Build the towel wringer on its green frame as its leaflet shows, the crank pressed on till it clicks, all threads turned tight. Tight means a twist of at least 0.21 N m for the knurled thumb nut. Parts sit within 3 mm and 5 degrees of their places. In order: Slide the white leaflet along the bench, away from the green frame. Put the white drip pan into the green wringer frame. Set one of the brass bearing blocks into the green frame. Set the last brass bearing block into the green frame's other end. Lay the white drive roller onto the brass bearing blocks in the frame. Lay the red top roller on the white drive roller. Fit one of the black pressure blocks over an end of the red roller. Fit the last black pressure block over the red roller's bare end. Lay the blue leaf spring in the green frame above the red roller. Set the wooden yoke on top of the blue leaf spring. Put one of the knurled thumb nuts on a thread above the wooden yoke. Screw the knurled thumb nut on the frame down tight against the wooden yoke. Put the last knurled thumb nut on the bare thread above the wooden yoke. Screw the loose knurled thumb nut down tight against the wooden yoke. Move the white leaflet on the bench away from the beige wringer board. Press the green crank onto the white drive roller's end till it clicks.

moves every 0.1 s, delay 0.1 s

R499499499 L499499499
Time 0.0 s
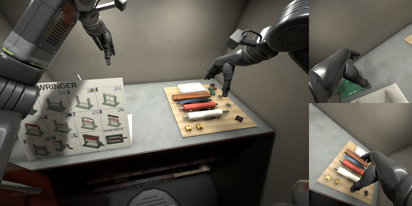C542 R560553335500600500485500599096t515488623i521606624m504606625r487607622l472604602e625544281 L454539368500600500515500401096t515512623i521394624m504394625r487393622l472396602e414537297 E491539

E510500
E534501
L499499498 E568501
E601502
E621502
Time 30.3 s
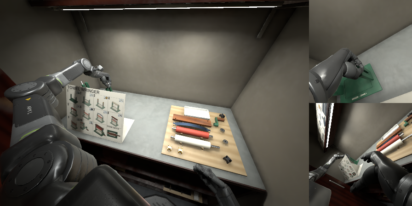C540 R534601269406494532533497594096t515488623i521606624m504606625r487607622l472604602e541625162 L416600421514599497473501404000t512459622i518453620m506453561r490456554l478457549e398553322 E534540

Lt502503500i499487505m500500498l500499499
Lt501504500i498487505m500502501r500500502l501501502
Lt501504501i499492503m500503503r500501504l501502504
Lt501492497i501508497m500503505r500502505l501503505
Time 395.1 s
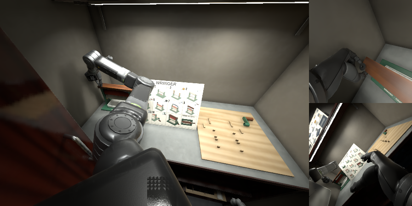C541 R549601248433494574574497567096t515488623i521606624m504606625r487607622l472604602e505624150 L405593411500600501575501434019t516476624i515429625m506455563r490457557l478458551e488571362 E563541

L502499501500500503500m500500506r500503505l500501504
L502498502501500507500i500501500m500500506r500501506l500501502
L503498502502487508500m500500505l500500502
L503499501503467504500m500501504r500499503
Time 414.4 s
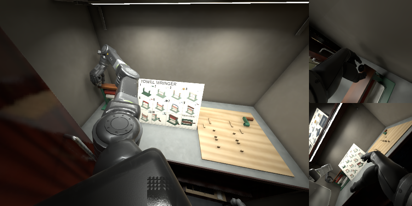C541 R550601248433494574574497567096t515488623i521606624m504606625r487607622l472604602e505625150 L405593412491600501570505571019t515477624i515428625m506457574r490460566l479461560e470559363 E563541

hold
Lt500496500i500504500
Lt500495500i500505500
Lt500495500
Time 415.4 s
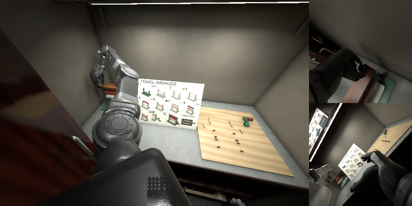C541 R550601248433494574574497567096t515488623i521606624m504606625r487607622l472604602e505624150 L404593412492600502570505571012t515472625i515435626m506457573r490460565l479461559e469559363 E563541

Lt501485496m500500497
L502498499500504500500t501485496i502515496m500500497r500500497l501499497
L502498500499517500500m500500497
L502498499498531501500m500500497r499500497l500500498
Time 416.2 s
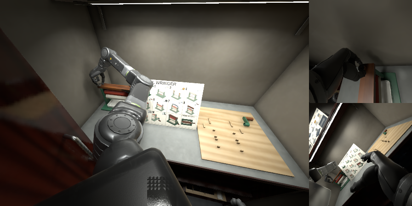C541 R549601248433494574574497567096t515488623i521606624m504606625r487607622l472604602e505624149 L405593412493600502599507509011t515472624i515435626m506457566r490460558l479460553e489569361 E563541

L501499498495552502500
L501499499496551502500m500499498r500499499l500499499
L501499499496551501500
L500499499496552501500
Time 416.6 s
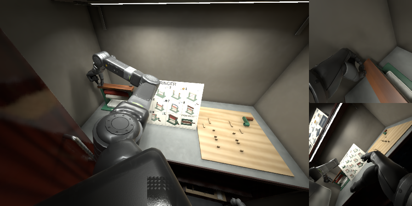C541 R549601248433494574574497567096t515488623i521606624m504606625r487607622l472604602e504624150 L405593412492600502582507443011t517472625i515436626m506456563r490459557l478459552e494566361 E563541

L500499499496553501500t499484496m500499499r500499499
L500499499496553502500
L500499499496553501500
L500499500496553501500
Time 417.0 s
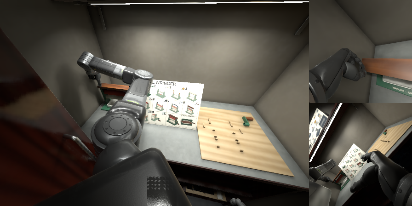C541 R549601248433494574574497567096t515488623i521606624m504606625r487607622l472604602e504624150 L404593412491600502524504403012t517472625i516436626m506455562r490458556l478458551e483562363 E563541

L500499499496544500500
L500498499498526500500t497484495i502513496r499499500l500500499
hold
hold
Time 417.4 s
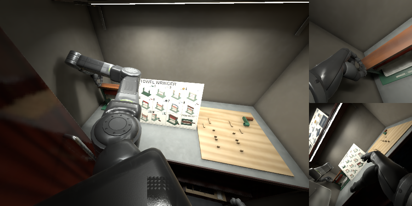C541 R549601248433494574574497567096t515488623i521606624m504606625r487607622l472604602e505625150 L405593412491600502483501401012t518472625i516436626m506455562r490457556l478458551e473559363 E563541

hold
L501499499500500500500
Lt495484495
hold
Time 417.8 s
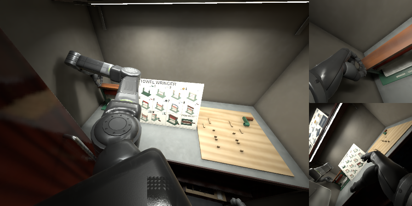C541 R549601248433494574574497567096t515488623i521606624m504606625r487607622l472604602e504625150 L405593412491600503483501401012t518472625i516436626m506455562r489457556l478458551e473559363 E563541

hold
Lt497486496i502513496
Lt499494499i501506499
Lt501500500i500499500
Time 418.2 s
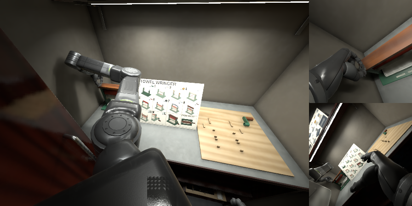C541 R549601248433494574574497567096t515488623i521606624m504606625r487607622l472604602e504624150 L405593412491600503483501401012t517472625i516436626m506455562r489457556l478458551e473559363 E563541

Lt500501500
Lt500501500i500498500
Lt499502500i500498500
Lt500504500i500496500
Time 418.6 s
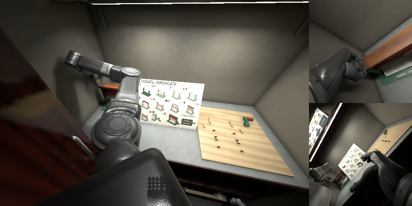C541 R549601248433494574574497567096t515488623i521606624m504606625r487607622l472604602e505625150 L405593411491600502484501401015t517474625i516433626m506455562r489457556l478458551e473559363 E563541

L503498500t498504500i499496500m500501505r500502503l501501504
Lm500502507r500501503l500501503
Lt498501500m500501508r500502507l501502506
Lm500500506r500500504l500501503
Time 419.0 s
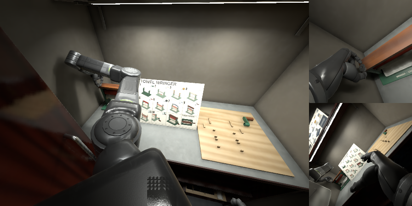C541 R550601248433494574574497567096t515488623i521606624m504606625r487607622l472604602e505625150 L405593412491600502483501401020t516478625i515429626m506457569r490459560l478460554e473559363 E563541

L501499499501486499500m500500502r500500504
L501499500502466499500m500500502r500500502l500500502
L502498500504452499500m500500502r500500502
L503498500504448500500t500499499r500500502
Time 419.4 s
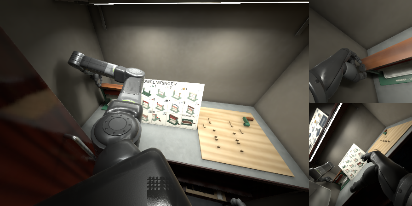C541 R550601248433494574574497567096t515488623i521606624m504606625r487607622l472604602e505625150 L405593412492600502520503402020t515478625i515429626m506457572r490459564l478461558e482561363 E563541

L502498499504447500500m500500502l501500502
L501499500504447500500r500501501
L500498500504448500500
L501498500504449500500
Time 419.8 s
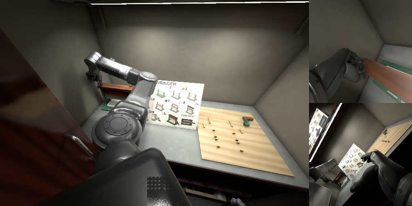C541 R549601248433494574574497567096t515488623i521606624m504606625r487607622l472604602e505625150 L405594412493600502580507440019t515477624i515429626m506457574r490459566l479461560e494566362 E563541

L501498500504449500500
L501498500504449500500
L501498500504449500500
L501498500504448500500
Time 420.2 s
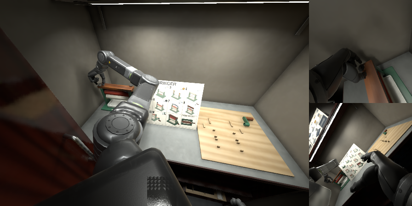C541 R549601248433494574574497567096t515488623i521606624m504606625r487607622l472604602e504624150 L405593412492600502600508505019t515477624i515429626m506457574r490460566l479461560e491568362 E563541

L501499499504451499500
L501498499504454499500
L501498499504460499500
L501498499502473499500
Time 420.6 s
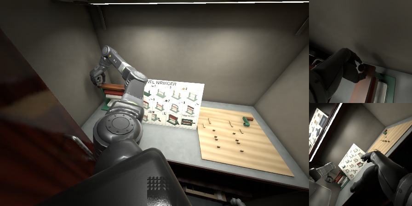C541 R549601248433494574574497567096t515488623i521606624m504606625r487607622l472604602e505624149 L405593412491600502578506563019t515477624i515429626m506457574r490460566l479461560e474562363 E563541

L501499498501487499500
hold
hold
hold
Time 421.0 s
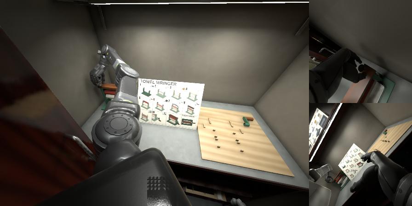C541 R550601248433494574574497567096t515488623i521606624m504606625r487607622l472604602e505625150 L405593412491600502570505571019t515477624i515429626m506457574r490460566l479461560e469559363 E563541

hold
hold
hold
hold
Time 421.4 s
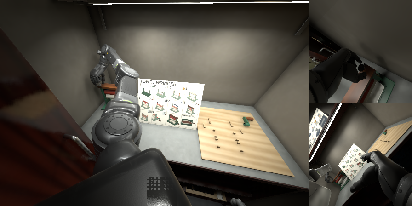C541 R550601248433494574574497567096t515488623i521606624m504606625r487607622l472604602e505624150 L405593412492600502570504571019t515477624i515429626m506457574r490460566l479461560e469559363 E563541

L502499499
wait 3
Lt500497500i500506499
Lt500496500
Li500506500
Lt500497500i500499500
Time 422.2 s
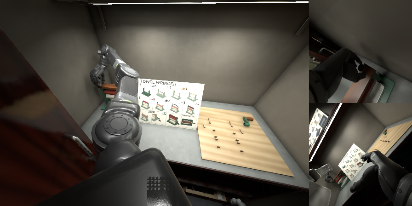C541 R550601248433494574574497567096t515488623i521606624m504606625r487607622l472604602e505624150 L404593412492600502570504571013t515474624i515433626m506457574r490460566l479461560e469559363 E563541

Lt500497500
Lt500500501
Lt500497499i500507499m500500499
Lt500492498i501513498m500500497r500500497l500500497
Lt501487496i502516496l501500497
Lm500500497r500500497
